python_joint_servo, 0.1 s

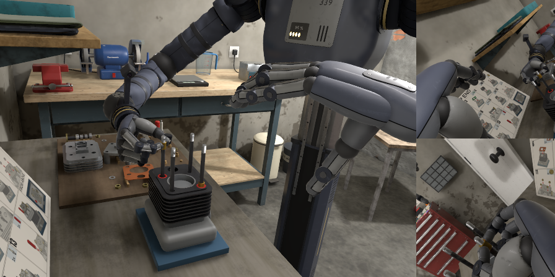R joints 28 42 -47 88 135 -36 -7, 518 -68 1045, -27 95 -17, 96 28 0, 1, tips 19 35 106, 19 56 107, 6 44 64, -10 42 58, -21 41 52. L joints 51 36 -27 64 120 -87 -74, 594 196 1165, 3 -65 -76, -4 76 -65, 96, tips 15 12 123, 21 -106 124, 4 -107 125, -13 -107 121, -28 -103 103. Torso joints 837. Base. Camera 895 335 1286, -72 -58 -36, -65 76 7
right.servo_j([0.494, 0.725, -0.822, 1.536, 2.355, -0.635, -0.129])
right.gripper.move(0.001)
right.move_thumb(0.019, 0.035, 0.106)
right.move_index(0.019, 0.056, 0.107)
right.move_middle(0.006, 0.044, 0.064)
right.move_ring(-0.010, 0.042, 0.058)
right.move_little(-0.021, 0.041, 0.052)
left.servo_j([0.898, 0.621, -0.464, 1.113, 2.097, -1.515, -1.291])
left.gripper.move(0.096)
left.move_thumb(0.015, 0.012, 0.123)
left.move_index(0.021, -0.106, 0.124)
left.move_middle(0.004, -0.107, 0.125)
left.move_ring(-0.013, -0.107, 0.121)
left.move_little(-0.028, -0.103, 0.103)
torso.move(0.837)
base.move(0.000, 0.000, 0.000)

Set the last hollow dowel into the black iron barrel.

right.servo_j([0.578, 0.755, -0.907, 1.543, 2.247, -0.635, -0.080])
right.gripper.move(0.000)
right.move_thumb(0.019, 0.038, 0.105)
right.move_index(0.019, 0.053, 0.106)
right.move_ring(-0.010, 0.042, 0.057)
left.move_thumb(0.016, 0.012, 0.123)
left.move_middle(0.004, -0.106, 0.125)
left.move_little(-0.028, -0.105, 0.103)
